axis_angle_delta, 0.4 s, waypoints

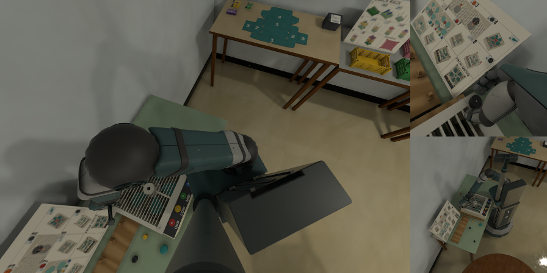R 90 579 874, -15 5 -99, 30 95 0, 43, tips 14 19 124, 24 76 125, 7 78 125. Base. Camera -8 153 1573, 34 -13 -93, -37 -93 0

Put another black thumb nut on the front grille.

position: 0.0 0.0 1.0; gripper: 4.0; thumb: 0.0 0.1 0.0; index: 0.0 -0.2 0.0; middle: 0.0 -0.4 0.0
base: 0.0 0.0 0.0
